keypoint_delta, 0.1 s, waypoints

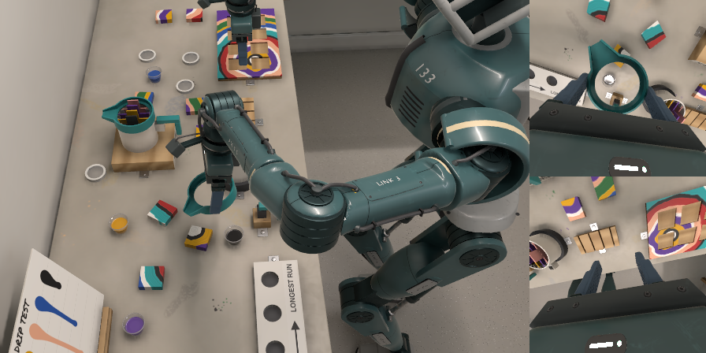R -56 901 1083, 0 100 0, -5 1 100, 60. L -109 919 678, -15 98 -11, -17 9 98, 97. Base. Camera 1887, 0 79 61, 100 0 0

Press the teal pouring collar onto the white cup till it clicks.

R500500500501500496499500504 L513502569538499509473506525 B501500500
